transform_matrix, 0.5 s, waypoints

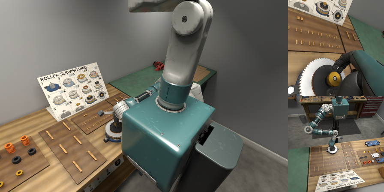R 413 -133 91, 1 0 -100, 81 -59 1, 44, tips 14 17 124, 23 77 126, 6 76 125, -10 40 64, -21 39 56. Base. Camera -78 294 757, 49 -66 -57, -75 -65 11
matrix: 0.587 0.809 0.008 0.413 0.809 -0.587 0.000 -0.133 0.005 0.006 -1.000 0.091; gripper: 0.044; thumb: 0.014 0.017 0.124; index: 0.023 0.077 0.126; middle: 0.006 0.076 0.125; ring: -0.010 0.040 0.064; little: -0.021 0.039 0.056
base: 0.000 0.000 0.000

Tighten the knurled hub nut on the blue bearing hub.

matrix: 0.586 0.810 0.008 0.414 0.810 -0.586 0.000 -0.133 0.004 0.006 -1.000 0.091; gripper: 0.032; thumb: 0.015 0.026 0.124; index: 0.024 0.068 0.125; middle: 0.006 0.068 0.125; ring: -0.010 0.040 0.065; little: -0.021 0.039 0.060
